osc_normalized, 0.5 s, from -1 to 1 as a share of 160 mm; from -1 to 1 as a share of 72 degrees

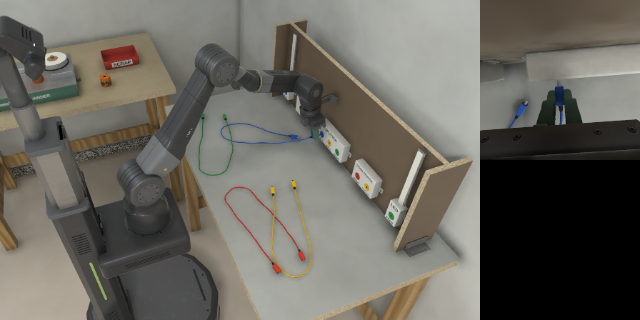R 731 66 893, 23 0 -97, 0 -100 1, 12. Base. Camera 9 -954 1902, 28 68 -68, 93 -38 0

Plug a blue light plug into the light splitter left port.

[0.073, 0.000, -0.001, 0.000, 0.000, 0.000, 1.00, 0.000, 0.000, 0.000]
